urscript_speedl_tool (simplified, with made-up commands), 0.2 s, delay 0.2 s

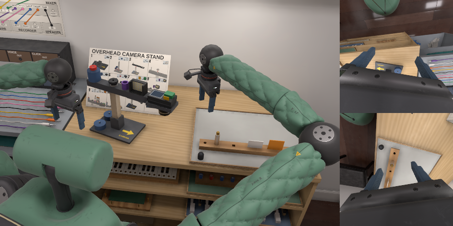R 160 732 1068, -1 100 0, -34 0 94, 77. L -361 729 935, 0 100 0, -89 0 45, 110. Base. Camera 966, 1 59 81, 100 -2 0

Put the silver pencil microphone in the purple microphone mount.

right: speedl(in_tool([-0.086, -0.043, 0.171, 0.01, 0.01, 0.35]), a=5)
right: rq_move(76)
left: speedl(in_tool([0.000, 0.000, 0.000, 0.00, 0.00, 0.00]), a=5)
left: rq_move(0)
set_base([0.000, 0.000, 0.00])
